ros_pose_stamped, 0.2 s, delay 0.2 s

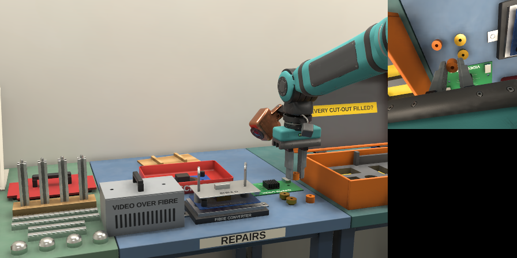R 564 -90 67, 0 -1 -100, 17 99 -1, 21. Camera -357 670 454, 87 -45 -23, -46 -89 0
pose: {position: {x: 0.5641, y: -0.0897, z: 0.0672}, orientation: {x: -0.086, y: -0.996, z: 0.003, w: 0.001}}
gripper: {position: 0.0206}

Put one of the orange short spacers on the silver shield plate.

pose: {position: {x: 0.5676, y: 0.0053, z: 0.1291}, orientation: {x: -0.086, y: -0.996, z: 0.001, w: 0.001}}
gripper: {position: 0.0000}
